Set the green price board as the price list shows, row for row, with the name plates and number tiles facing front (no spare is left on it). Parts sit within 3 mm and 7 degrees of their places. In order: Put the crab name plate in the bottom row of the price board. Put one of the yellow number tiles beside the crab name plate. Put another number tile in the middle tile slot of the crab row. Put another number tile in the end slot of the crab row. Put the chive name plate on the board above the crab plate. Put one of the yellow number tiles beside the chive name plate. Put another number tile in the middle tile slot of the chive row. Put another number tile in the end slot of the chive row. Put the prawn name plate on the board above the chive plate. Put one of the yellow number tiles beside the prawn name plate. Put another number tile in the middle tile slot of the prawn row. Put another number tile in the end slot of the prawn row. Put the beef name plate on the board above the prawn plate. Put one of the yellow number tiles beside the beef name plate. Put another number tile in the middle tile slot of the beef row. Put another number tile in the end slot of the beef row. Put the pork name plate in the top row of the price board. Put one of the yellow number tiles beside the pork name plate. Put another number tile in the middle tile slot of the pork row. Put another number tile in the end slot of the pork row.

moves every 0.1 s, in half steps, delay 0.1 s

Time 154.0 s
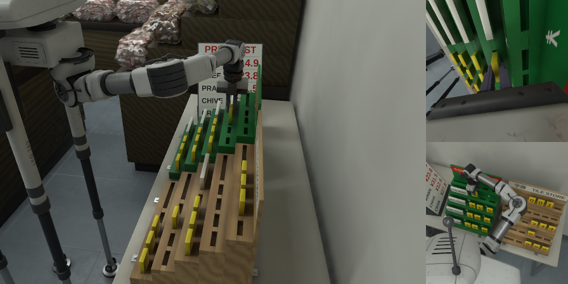C533 R519647522500600500600500491011e474582444

R502520501
R502524501
R500522500
R500514500
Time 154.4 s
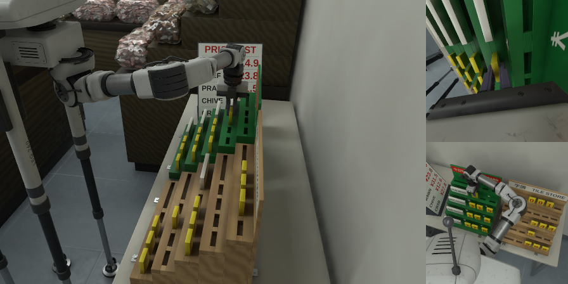C533 R520650522500600500600500491011e474584444

hold
hold
R501504498500502500511
hold
hold
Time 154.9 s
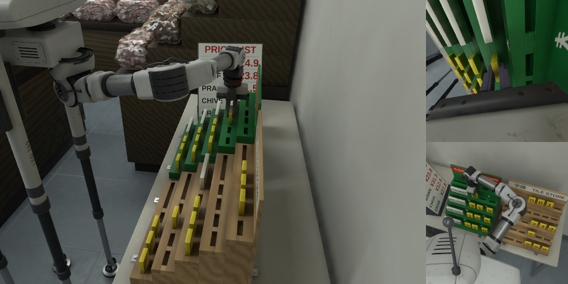C533 R520652522500600500600500490011e474585444

hold
hold
R500500500
R500486500
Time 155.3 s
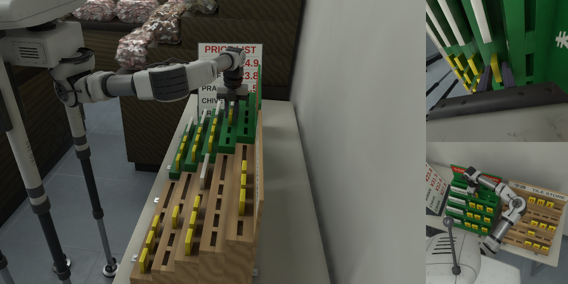C533 R520652522500600500600500490022e474585444

R499462502
R496440486
R489430463
R482442432
